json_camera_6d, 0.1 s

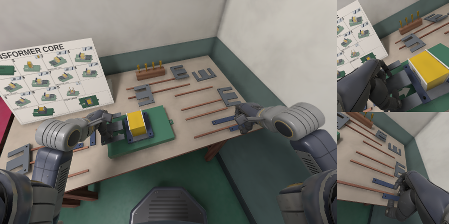R 271 45 553, 0 57 82, 0 -82 57, 16, tips 17 25 107, 17 69 108, 6 43 74, -10 40 66, -22 39 59. L -228 64 573, 24 50 83, 30 78 -55, 24, tips 17 -20 107, 17 -72 108, 7 -45 62, -10 -43 56, -22 -42 51. Base. Head 0 55. Camera 593, 0 -57 -82
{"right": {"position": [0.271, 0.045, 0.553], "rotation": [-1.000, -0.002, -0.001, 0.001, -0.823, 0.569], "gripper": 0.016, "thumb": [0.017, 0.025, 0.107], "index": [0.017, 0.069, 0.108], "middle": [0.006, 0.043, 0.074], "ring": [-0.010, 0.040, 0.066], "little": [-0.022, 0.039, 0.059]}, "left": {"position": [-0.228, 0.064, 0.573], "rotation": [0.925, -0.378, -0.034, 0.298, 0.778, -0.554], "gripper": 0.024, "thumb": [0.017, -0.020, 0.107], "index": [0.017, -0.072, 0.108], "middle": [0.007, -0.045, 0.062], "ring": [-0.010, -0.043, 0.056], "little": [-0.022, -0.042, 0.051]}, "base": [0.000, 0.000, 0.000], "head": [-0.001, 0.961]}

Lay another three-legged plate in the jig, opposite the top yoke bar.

{"right": {"position": [0.271, 0.045, 0.553], "rotation": [-1.000, -0.002, -0.001, 0.001, -0.823, 0.568], "gripper": 0.016, "thumb": [0.017, 0.025, 0.107], "index": [0.017, 0.069, 0.108], "middle": [0.006, 0.043, 0.074], "ring": [-0.010, 0.040, 0.066], "little": [-0.022, 0.039, 0.059]}, "left": {"position": [-0.216, 0.077, 0.598], "rotation": [0.925, -0.379, -0.028, 0.301, 0.776, -0.554], "gripper": 0.009, "thumb": [0.018, -0.036, 0.102], "index": [0.019, -0.057, 0.103], "middle": [0.007, -0.045, 0.062], "ring": [-0.010, -0.043, 0.056], "little": [-0.022, -0.042, 0.051]}, "base": [0.000, 0.000, 0.000], "head": [-0.001, 0.961]}
